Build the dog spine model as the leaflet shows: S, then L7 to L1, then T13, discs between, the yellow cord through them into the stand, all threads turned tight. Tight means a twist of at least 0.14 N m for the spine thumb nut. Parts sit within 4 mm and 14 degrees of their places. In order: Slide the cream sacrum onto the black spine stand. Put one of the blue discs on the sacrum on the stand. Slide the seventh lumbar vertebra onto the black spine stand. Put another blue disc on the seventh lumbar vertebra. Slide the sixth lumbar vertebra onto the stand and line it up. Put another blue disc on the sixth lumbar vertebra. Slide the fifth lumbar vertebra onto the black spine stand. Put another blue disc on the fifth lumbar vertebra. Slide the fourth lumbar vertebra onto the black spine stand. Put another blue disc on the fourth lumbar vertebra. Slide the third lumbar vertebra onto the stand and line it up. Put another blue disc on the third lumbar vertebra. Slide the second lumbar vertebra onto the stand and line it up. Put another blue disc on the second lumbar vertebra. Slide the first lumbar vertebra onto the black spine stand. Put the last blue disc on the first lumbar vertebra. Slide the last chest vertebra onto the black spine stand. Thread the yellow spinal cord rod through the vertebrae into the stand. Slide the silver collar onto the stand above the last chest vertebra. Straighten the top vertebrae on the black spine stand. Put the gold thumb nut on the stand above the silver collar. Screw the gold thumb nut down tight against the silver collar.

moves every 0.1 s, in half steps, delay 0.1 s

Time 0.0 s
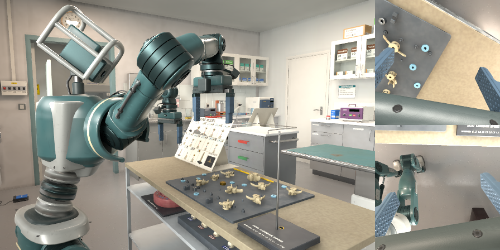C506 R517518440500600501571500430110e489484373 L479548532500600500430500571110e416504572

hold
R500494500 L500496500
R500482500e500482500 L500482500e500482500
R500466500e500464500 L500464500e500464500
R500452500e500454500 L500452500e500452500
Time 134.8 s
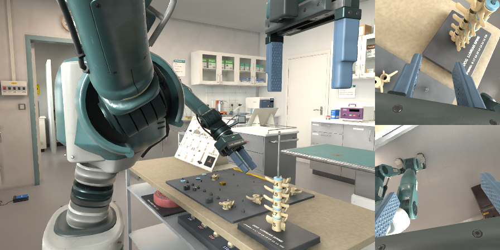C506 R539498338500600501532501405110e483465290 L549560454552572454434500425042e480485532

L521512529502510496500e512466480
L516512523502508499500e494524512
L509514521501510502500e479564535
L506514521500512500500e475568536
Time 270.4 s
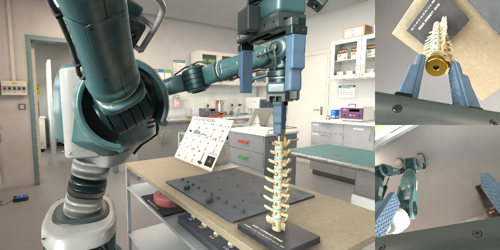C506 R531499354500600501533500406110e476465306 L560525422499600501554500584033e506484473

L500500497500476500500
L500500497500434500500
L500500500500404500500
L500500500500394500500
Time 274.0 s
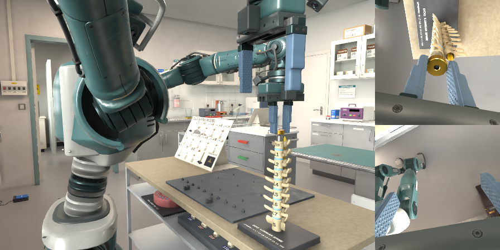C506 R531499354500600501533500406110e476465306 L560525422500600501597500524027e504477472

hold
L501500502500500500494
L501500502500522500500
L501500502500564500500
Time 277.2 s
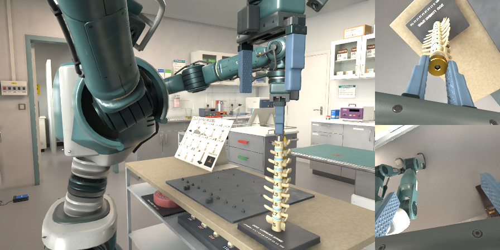C506 R531499354500600501533501406110e476465306 L560525422500600501538499592024e506484473

hold
hold
L501502502500500500510
L501502502500500500509
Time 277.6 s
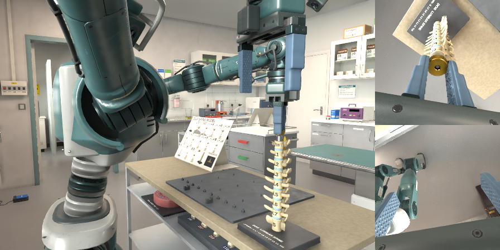C506 R531499354500600501533501406110e476465306 L560525422500600501556500583024e506484473

hold
hold
L499498498500492500500
L499498498500456500500
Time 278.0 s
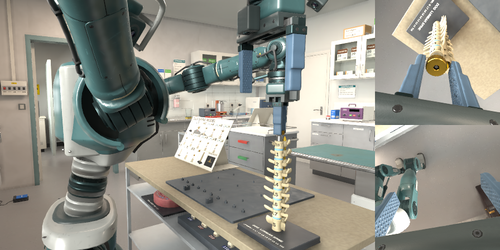C506 R531499354500600501533500406110e476465306 L560525422500600501556499583033e506484473

L500500500500416500500
L500500500500394500500
L500500500500392500500
L500500500500392500500
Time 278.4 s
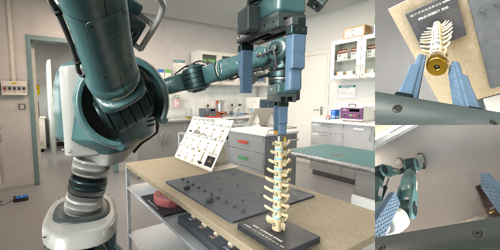C506 R531499354500600501533500406110e476465306 L560525422500600501498499600033e506484473

L500500500500394500500
L500500500500392500500
L500500500500390500500
L499500498500392500500
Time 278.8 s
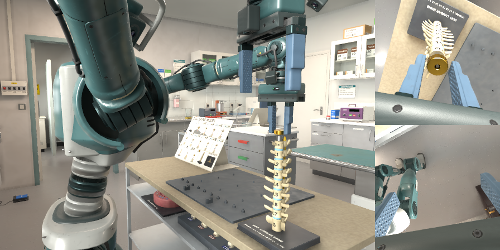C506 R531499354500600501533500406110e476465306 L560525422499600501428499569033e506483472

L499500498500392500500
L500500500499392498500
L501500502499392498500
L501500502500392500500
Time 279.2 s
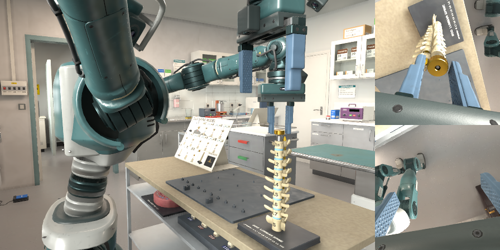C506 R531499354500600501533500406110e476465306 L560525422500600501400500497033e506482473

L500500500500392500500
L499500498500390500500
L500500500500392500500
L500500500500392500500
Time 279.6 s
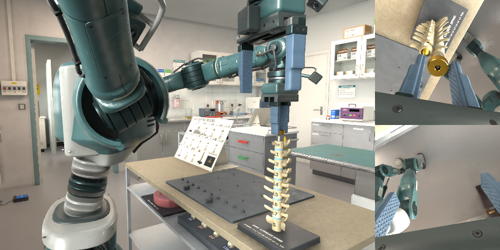C506 R531499354500600501533500406110e476465306 L560525422500600501431500427033e506481473

L500498500500392500500
L500498500500392500500
L500500500500392500500
L500500500500392500500e496486495
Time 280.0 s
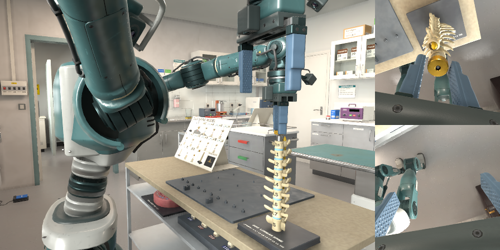C506 R531499354500600501533500406110e476465306 L560525422500600501503501400033e505480472

L500500500500390500500
L500500500500392500500
L500500500500394500500
L500500500500392500500
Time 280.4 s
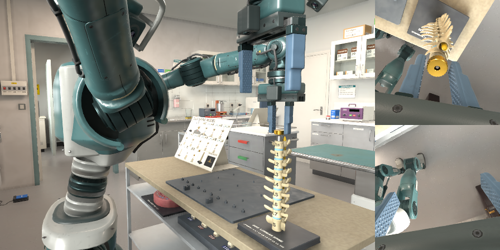C506 R531499354500600501533500406110e476465306 L560525422499600501574501432033e505478472

L500500500500390500500
L500500500500392500500
L500500500500398500500
L499500498500436500500
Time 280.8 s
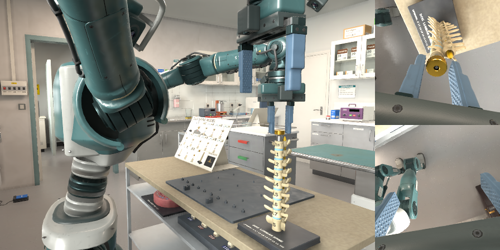C506 R531499354500600501533500406110e476465306 L560525422500600501600501495033e504477472

L500500500500476500500
hold
L500500500500500500494
L500500500
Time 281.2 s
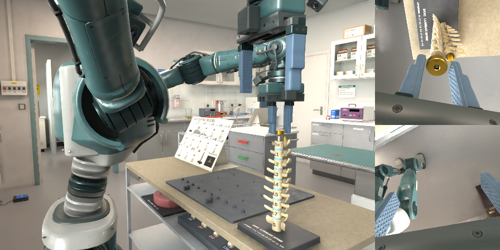C506 R531499354500600501533500406110e476465306 L560525422500600501597500524032e504476471

L500500500500500500494
hold
L501500502500500500494
hold
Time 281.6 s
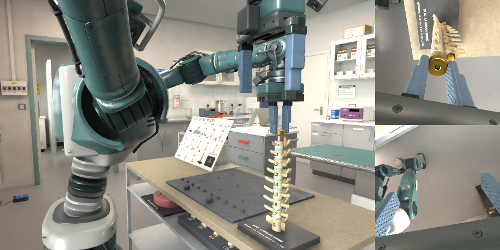C506 R531499354500600501533500406110e476465306 L560525422499600501597500524024e504476471

L501500502500508500500
L501500502500544500500
L501500502500584500500
L501500502500604500500
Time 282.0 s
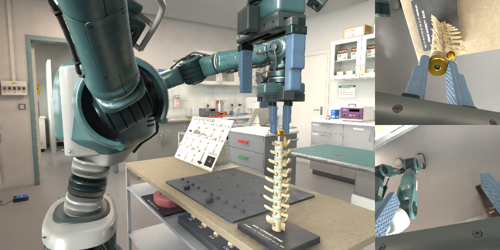C506 R531499354500600501533500406110e476465306 L560525422499600501600501503024e504477472

L501500502500608500500
L501500502500608500500
L501500502500608500500
L501500502500608500500
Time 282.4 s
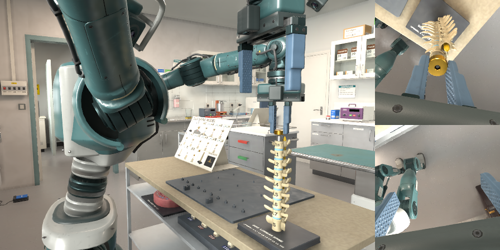C506 R531499354500600501533500406110e476465306 L560525422499600501572501431024e505478472

L501500502500608500500
L501500502500608500500
L503500500500608500500
L503500500500608500500
